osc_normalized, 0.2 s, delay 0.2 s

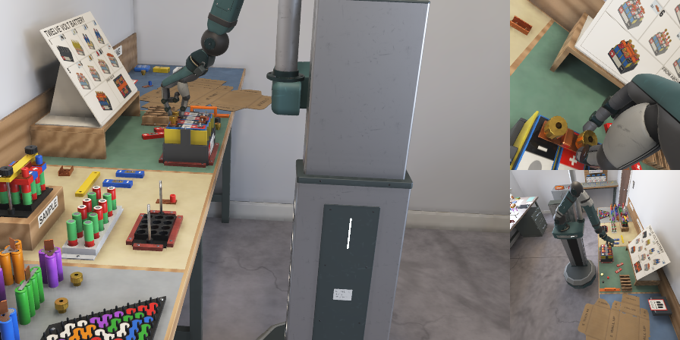R 183 479 954, 1 0 -100, 27 96 1, 8, tips 12 29 125, 19 60 126, 7 45 69. Base. Camera -1415 192 1431, 93 3 -37, 5 -100 4

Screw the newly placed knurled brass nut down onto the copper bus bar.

[0.000, 0.000, 0.000, 0.000, 0.000, 0.000, 0.76, -0.015, -0.101, 0.024, -0.020, 0.099, 0.022, 0.000, 0.000, 0.000, 0.000, 0.000, 0.000]
